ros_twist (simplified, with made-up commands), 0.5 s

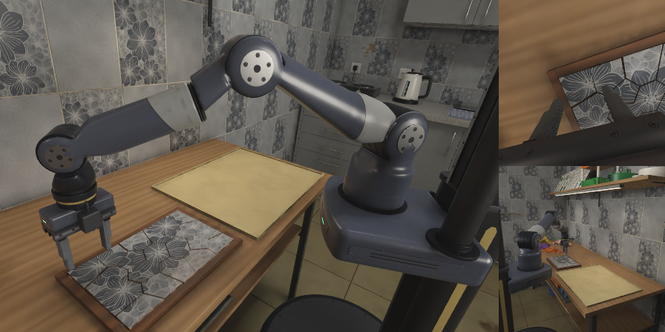R 642 286 67, 0 -1 -100, -41 -91 1, 62. Base. Camera 277 659 479, 14 -90 -41, -98 -19 8

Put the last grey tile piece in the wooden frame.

twist: {linear: {x: -0.096, y: -0.047, z: 0.162}, angular: {x: 0.00, y: 0.02, z: 0.00}}
gripper: {position: 0.110}
cmd_vel: {linear: {x: 0.000, y: 0.000}, angular: {z: 0.000}}
